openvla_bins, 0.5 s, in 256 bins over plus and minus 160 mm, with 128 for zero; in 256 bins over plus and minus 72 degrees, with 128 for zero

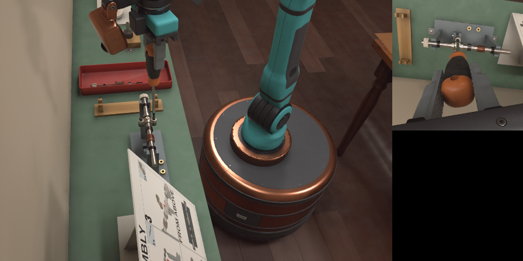R -88 -153 792, -7 65 75, 52 67 -53, 31. Camera 1684, 8 -65 -75

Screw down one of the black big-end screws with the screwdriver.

125 127 129 136 60 50 0
